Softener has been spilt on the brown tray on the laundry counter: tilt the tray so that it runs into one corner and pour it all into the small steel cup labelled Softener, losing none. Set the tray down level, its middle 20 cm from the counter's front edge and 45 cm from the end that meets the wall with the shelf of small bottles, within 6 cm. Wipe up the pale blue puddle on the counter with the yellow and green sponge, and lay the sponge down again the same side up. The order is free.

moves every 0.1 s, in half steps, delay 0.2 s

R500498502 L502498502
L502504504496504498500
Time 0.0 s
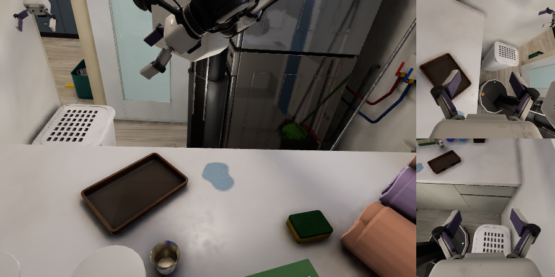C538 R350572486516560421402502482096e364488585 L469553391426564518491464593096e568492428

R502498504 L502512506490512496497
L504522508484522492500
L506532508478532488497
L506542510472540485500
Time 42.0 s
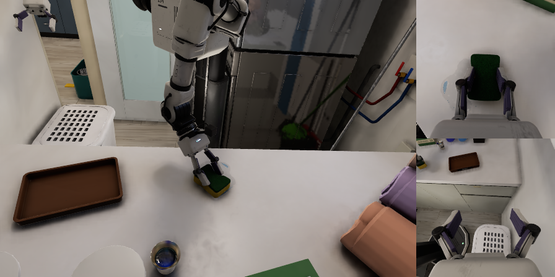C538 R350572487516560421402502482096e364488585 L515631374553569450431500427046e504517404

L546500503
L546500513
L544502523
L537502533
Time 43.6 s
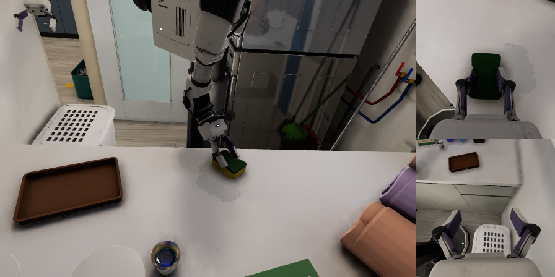C538 R350572486516560422402502482096e364488585 L526631396553568449431500428046e509519402

hold
hold
hold
L484500506
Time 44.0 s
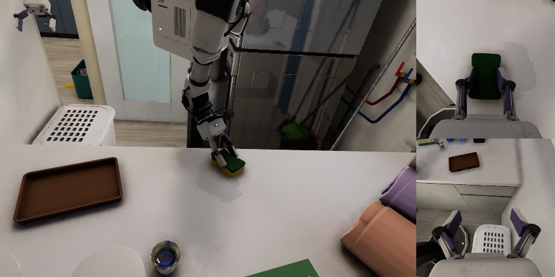C538 R350572486516560422402502482096e364488585 L526631396553568450431500428046e509519402

L466500507
L456500501
L456500493
L460500485
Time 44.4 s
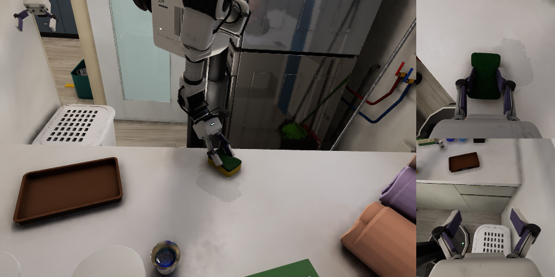C538 R350572486516560422402502482096e364488585 L520631397553568450431500428046e498518406

L464500479
L471500471
L477500466
L483500460
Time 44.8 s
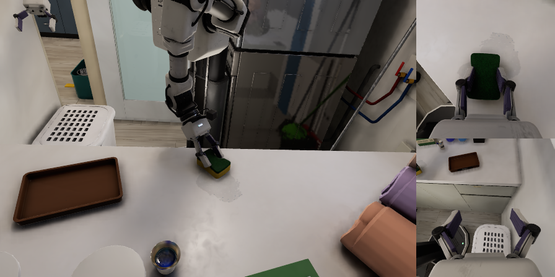C538 R350572487516560421402502482096e364488585 L512631393553568450431500427046e489516410

L489502458
L495502456
L501500456
L509500456
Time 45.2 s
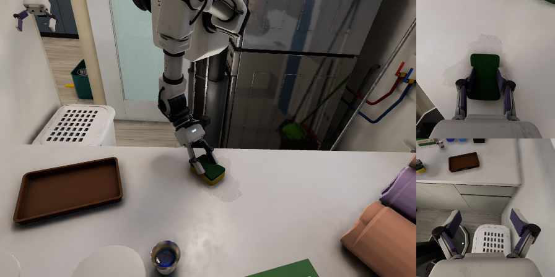C538 R350572487516560421402502482096e364488585 L509631384553568450431500427046e491516409

L517502458
L527502465
L535500469
L540494477
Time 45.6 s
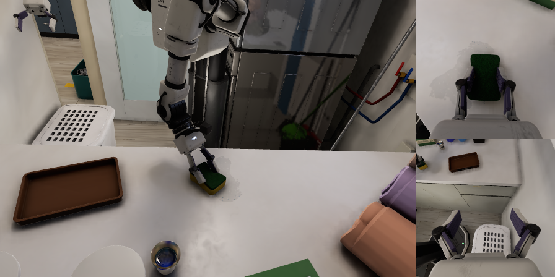C538 R350572487516560421402502482096e364488585 L511631376553569450431500427046e498517406

L544484483
L550460481498496498500
L559442473498490494500
L575446455496474486500
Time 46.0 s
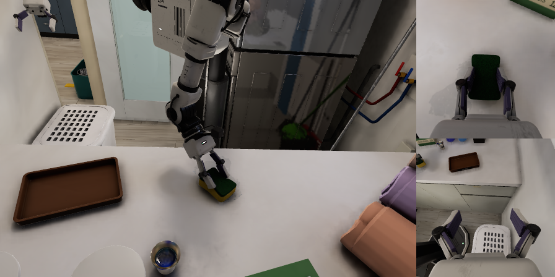C538 R350572486516560421402502482096e364488585 L520627371553568450432500427046e513515403

L589462442498460480500
L597478440500448480500
L599486446502444484500
L587494460504450490500
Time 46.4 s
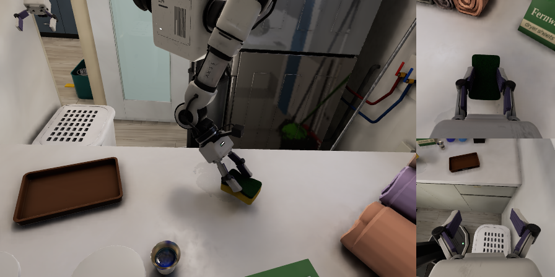C538 R350572487516560421402502482096e364488586 L536619360571562466452506412046e527516402

L571498471502458494500
L550498483500470496500
L530498493500482498500
L514498498500490500500
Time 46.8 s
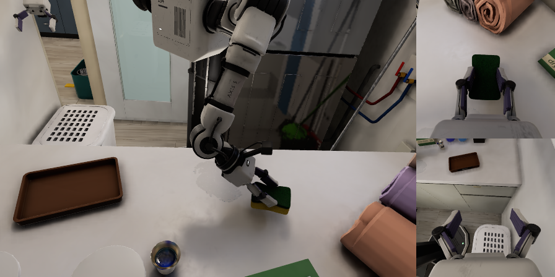C538 R350572486516560422402502482096e364488586 L551619352580559491481510402046e532524399

hold
hold
L500498502498502498500
hold
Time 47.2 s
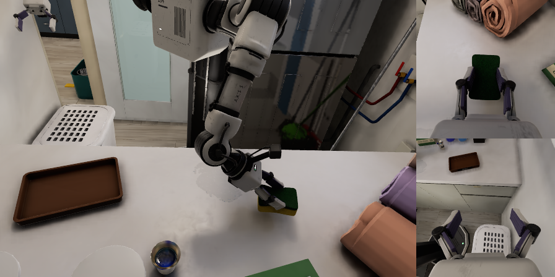C538 R350572486516560422402502482096e364488585 L553619352580559494485510402046e532525399

hold
hold
hold
hold
